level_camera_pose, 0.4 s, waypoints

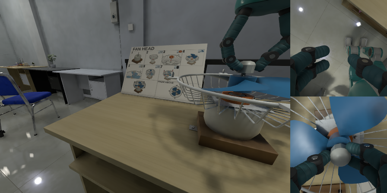R 214 9 226, 0 100 0, -89 0 45, 20, tips 0 -18 145, 12 18 146, -12 19 147. L -283 -99 129, 0 100 0, 99 0 13, 25, tips 0 22 145, 12 -21 146, -12 -21 146. Base. Camera 196, 0 34 94, 100 0 0
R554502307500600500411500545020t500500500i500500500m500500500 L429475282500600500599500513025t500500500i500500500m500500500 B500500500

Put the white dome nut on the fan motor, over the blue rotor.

R554503307500600500411500545005t500519492i500487495m500483493 L429475282500600500599500513026t500499501
